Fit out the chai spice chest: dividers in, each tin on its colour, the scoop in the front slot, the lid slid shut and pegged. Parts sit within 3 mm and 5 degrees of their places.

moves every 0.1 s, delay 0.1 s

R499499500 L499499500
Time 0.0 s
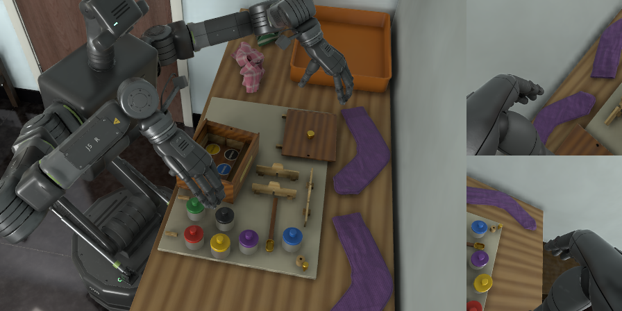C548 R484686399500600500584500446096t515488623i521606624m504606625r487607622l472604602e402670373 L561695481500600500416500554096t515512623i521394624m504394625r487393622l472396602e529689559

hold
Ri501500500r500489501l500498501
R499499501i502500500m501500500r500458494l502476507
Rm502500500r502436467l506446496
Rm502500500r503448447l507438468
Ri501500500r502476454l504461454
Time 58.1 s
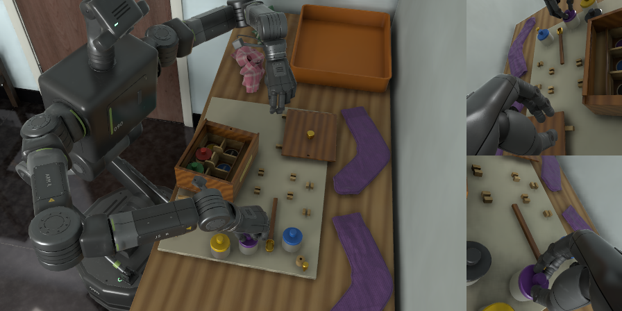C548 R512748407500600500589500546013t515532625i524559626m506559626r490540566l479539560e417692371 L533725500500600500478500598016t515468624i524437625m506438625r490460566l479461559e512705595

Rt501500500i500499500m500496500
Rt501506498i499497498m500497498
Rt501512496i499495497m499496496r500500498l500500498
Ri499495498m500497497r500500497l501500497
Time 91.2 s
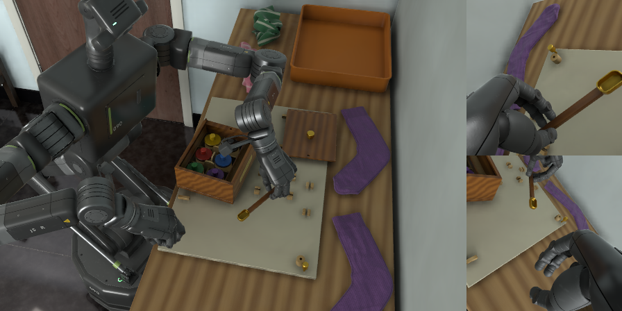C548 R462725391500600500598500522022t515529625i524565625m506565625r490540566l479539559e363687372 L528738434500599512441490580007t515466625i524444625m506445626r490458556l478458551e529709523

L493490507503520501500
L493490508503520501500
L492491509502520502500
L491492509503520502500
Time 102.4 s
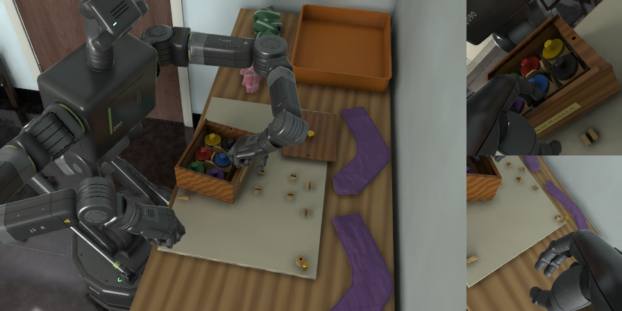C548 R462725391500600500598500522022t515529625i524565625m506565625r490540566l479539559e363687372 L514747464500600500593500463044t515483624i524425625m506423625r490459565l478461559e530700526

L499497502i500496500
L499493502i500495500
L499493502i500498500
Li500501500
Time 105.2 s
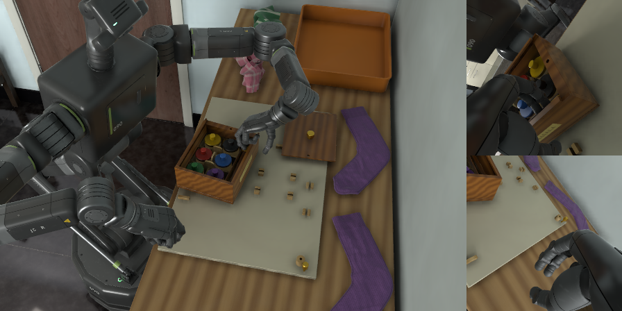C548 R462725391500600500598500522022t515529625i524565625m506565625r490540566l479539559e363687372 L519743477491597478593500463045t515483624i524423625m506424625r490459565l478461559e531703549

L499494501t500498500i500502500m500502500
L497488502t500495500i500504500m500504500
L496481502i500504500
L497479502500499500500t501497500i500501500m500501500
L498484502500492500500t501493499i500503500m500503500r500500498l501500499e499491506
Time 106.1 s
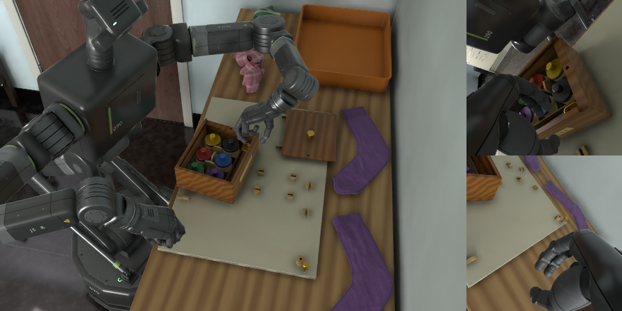C548 R462725391500600500598500522022t515529625i524565625m506565625r490540566l479539559e363687372 L518735477495597477599501483033t515476624i524428625m506428625r490460566l479461559e531699555

L501497502500480501500
L502497502501480501500
L503497503501480501500t500501500m500500499e495496519
L503498503501479501500
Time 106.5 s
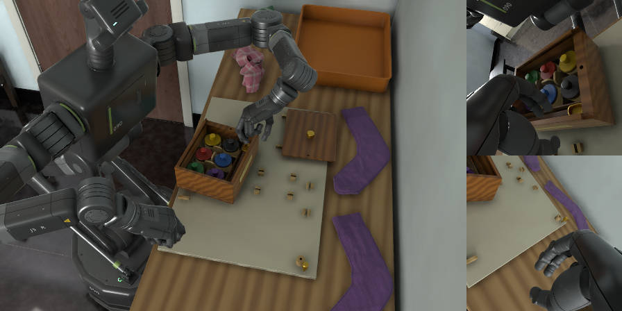C548 R462725391500600500598500522022t515529625i524565625m506565625r490540566l479539559e363687372 L519734478499598478600503509034t515477625i524429625m506428626r490459566l479461560e530700560

L504498503501479501500
L504499504501480501500
L505499504500480500500
L506499504500480500500
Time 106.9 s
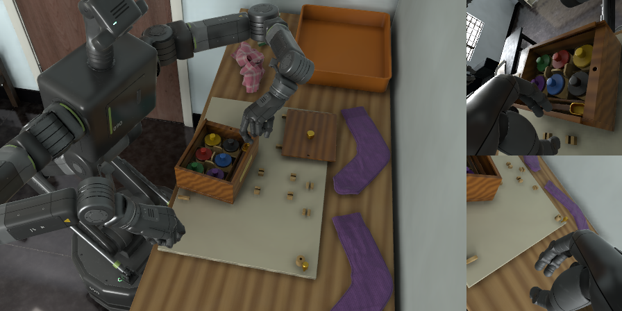C548 R462725391500600500598500522022t515529625i524565625m506565625r490540566l479539559e363687372 L521733479504598480593504537035t515478625i524429625m506428625r490459566l479461560e527698568

L506499504501480501500
L506500504501480501500
L507501504501480501500
L508501505500480501500e493497514
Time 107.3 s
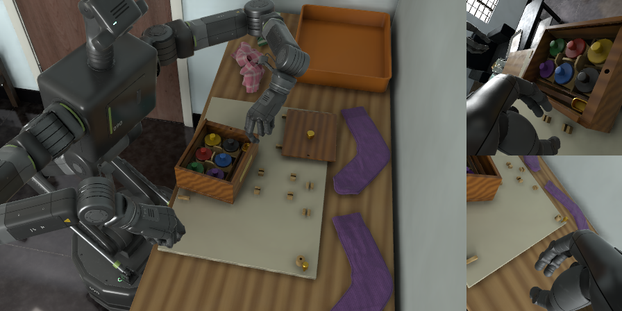C548 R462725391500600500598500522022t515529625i524565625m506565625r490540566l479539559e363687372 L524734481509598484576504565035t515478625i524429625m506428625r490459566l479461560e524699576

L508501505500480501500e492496516
L508501506501480500500
L509501506501480500500
L510502506501480501500
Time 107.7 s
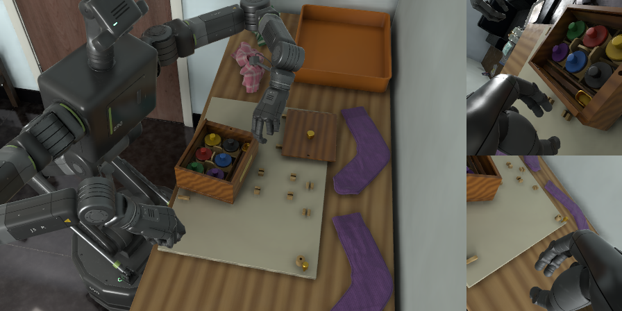C548 R462725391500600500598500522022t515529625i524565625m506565625r490540566l479539559e363687372 L528735482512599487557504582035t515478625i524429625m506428625r490459566l479461560e522697581

L510503505501480501500
L511503506501479501500
L509503505501480500500
L508502505501480500500
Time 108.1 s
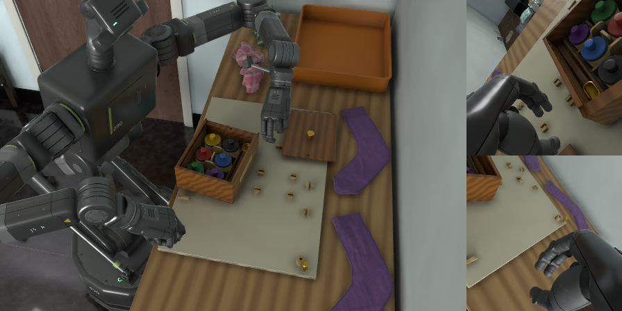C548 R462725391500600500598500522022t515529625i524565625m506565625r490540566l479539559e363687372 L532736484513599493531503595035t515478625i524429625m506428625r490459566l479461560e519697585

L507501504501480501500
L508501504500480501500
L507502504500480501500e497496504
L507502505501479500500
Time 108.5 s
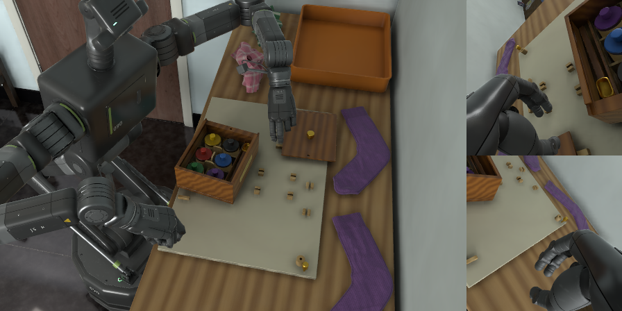C548 R462725391500600500598500522022t515529625i524565625m506565625r490540566l479539559e363687372 L536737486513599498503502600035t515478625i524429625m506428625r490459566l479461560e518697587

L507501505501480500500
L508502504501480501500
L508502504501480501500
L507502504500480501500
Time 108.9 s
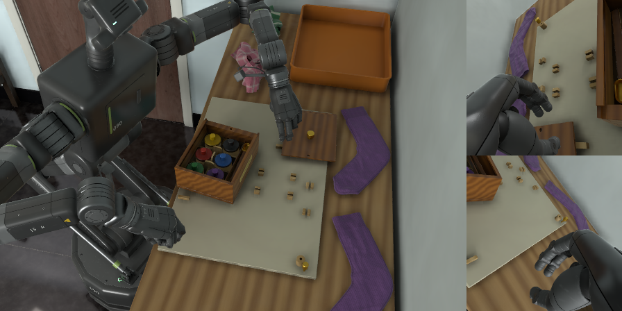C548 R462725391500600500598500522022t515529625i524565625m506565625r490540566l479539559e363687372 L540739488512599503471500596035t515478625i524429625m506428625r490459566l479461560e518696587

L506501504499480500500
L506501504499479500500
L506501504499479500500
L506502504499480500500
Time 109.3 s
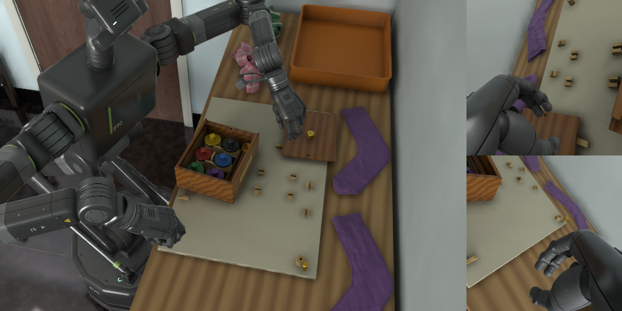C548 R462725391500600500598500522022t515529625i524565625m506565625r490540566l479539559e363687372 L543740490510599506444501583035t515478625i524429625m506428625r490459566l479461560e519696586

L506502504499480499500e504496493
L506501504499480499500
L506500504498480500500
L506501504498479500500
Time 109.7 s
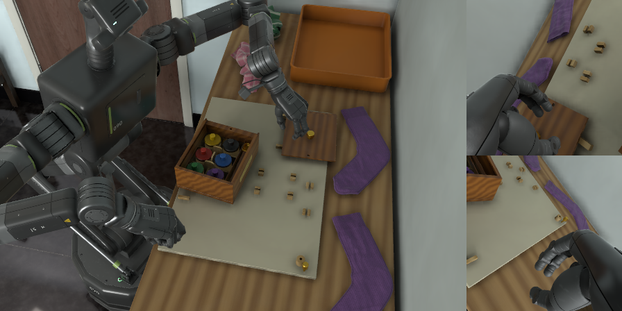C548 R462725391500600500598500522022t515529625i524565625m506565625r490540566l479539559e363687372 L545740491509599506426502567035t515478625i524429625m506428625r490459566l479461560e520695584

L506502504499480500500
L506502504499480500500
L506501504499480500500
L506501504499480500500
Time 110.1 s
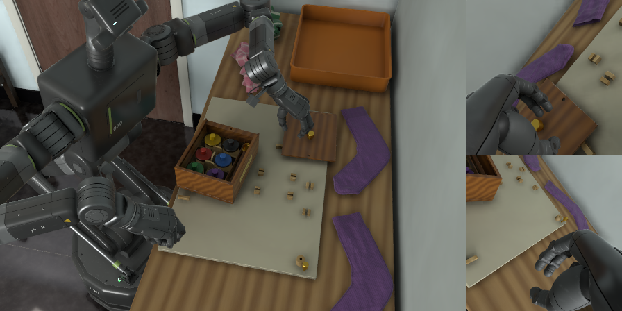C548 R462725391500600500598500522022t515529625i524565625m506565625r490540566l479539559e363687372 L548742492507600506410503543035t515478625i524429625m506428625r490459566l479461560e522695580

L506501504499480500500e507497485
Re500499500 L506502504499479500500e507496484
L506501504499479500500
L506501504499480500500
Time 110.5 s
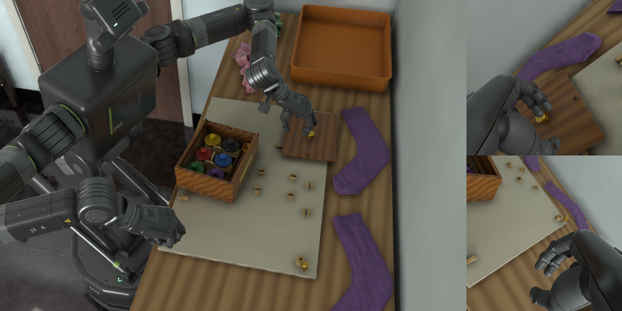C548 R462725391500600500598500522022t515529625i524565625m506565625r490540566l479539559e363688372 L551743494504600506401503515035t515478625i524429625m506428625r490459566l479461560e525695574

L506502505499480500500
L507501504499480499500
L507501504499480499500
L506502504499480500500
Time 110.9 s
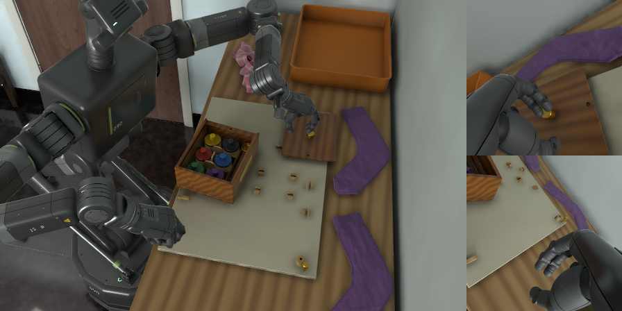C548 R462725391500600500598500522022t515529625i524565625m506565625r490540566l479539559e363687372 L553743495503600506401504486035t515478625i524429625m506428625r490459566l479461560e527695568

L506502504498480500500e504499486
L506501504498480500500e503494488
L506501504499480500500e503490486
L506501505499480500500e502486486
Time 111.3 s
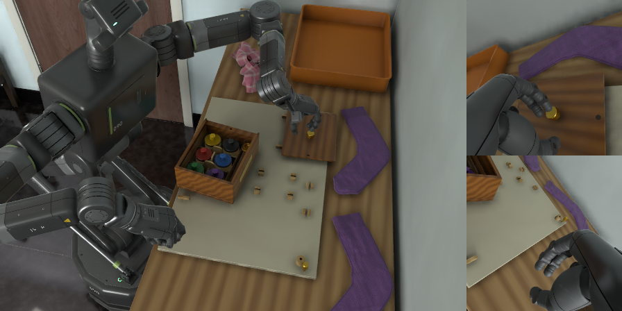C548 R462725391500600500598500522022t515529625i524565625m506565625r490540566l479539559e363687372 L556745496501600504409503458035t515478625i524429625m506428625r490459566l479461560e529694563

L506501505499480500500e501483486
L506501504499480500500e500481487
L506502504499480500500e500482485
L507502504499480500500e500484484
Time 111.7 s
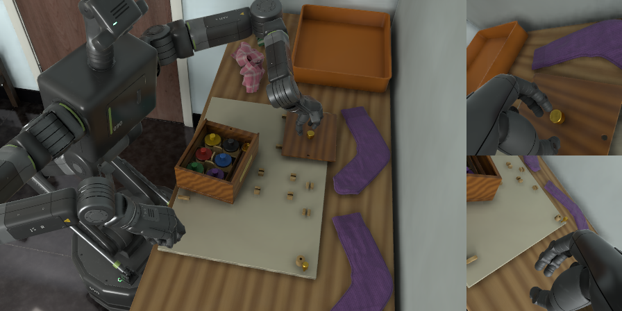C548 R462725391500600500598500522022t515529625i524565625m506565625r490540566l479539559e363687372 L559746498500600503427502431035t515478625i524429625m506428625r490459566l479461560e529686556

L507501505499480500500e499483484
L506500505498480500500e499487486
L506500504498481500500e500494488
L503501503499488500500
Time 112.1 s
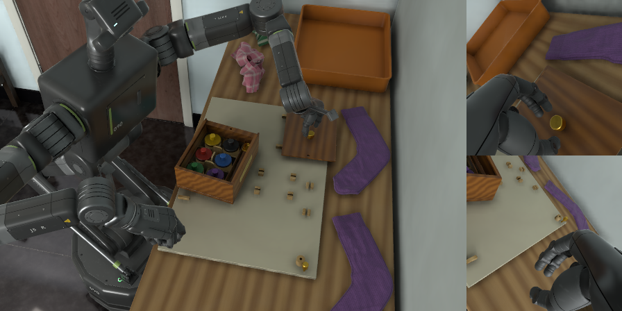C548 R462725391500600500598500522022t515529625i524565625m506565625r490540566l479539559e363687372 L562746500500600500450500413035t515478625i524429625m506428625r490459566l479461560e529681550

L501501502500495500500
hold
hold
hold
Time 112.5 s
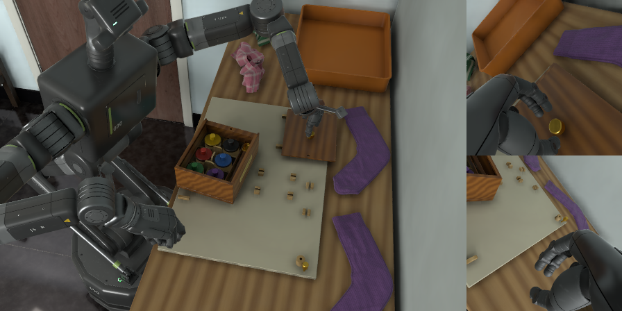C548 R462725391500600500598500522022t515529625i524565625m506565625r490540566l479539559e363687372 L563747500500600500457500410035t515478625i524429625m506428625r490459566l479461560e529681550

L499507502t500494500i500504500m500504500
L499516502
L499519502i500504500m500504500
L500515502t500495500i500504500m500504500
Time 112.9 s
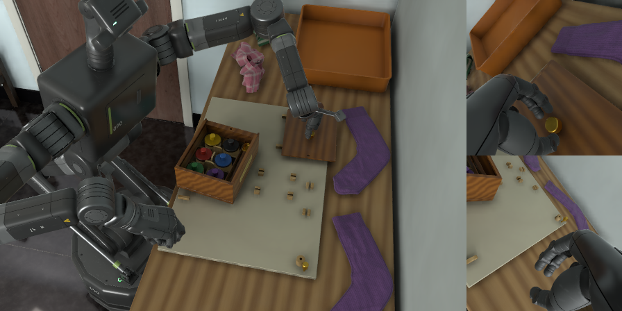C548 R462725391500600500598500522022t515529625i524565625m506565625r490540566l479539559e363687372 L563751500499600500457500410027t515473625i524432625m506432625r490459566l479461560e529683550

L500508501t500495500i500504500m500504500
Li500504500m500504500
Lt500501500i500504500m500504500
Lt500501500i500499500m500504500
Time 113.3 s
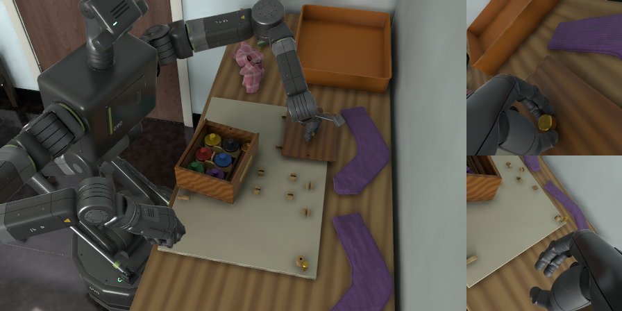C548 R462725391500600500598500522022t515529625i524565625m506565625r490540566l479539559e363687372 L563754500500600500457500410019t515471625i524436625m506436625r490459566l479461560e530685549

Lt501494498i500501499m500501499
Lt502485496i499505498m500503498r500500498l500500498
Lt502483495i499506498m500504498r500500497l501500497
L499498501t501488497i499505499
L499496501t501487496i499506499m500506498r500500497l501499497
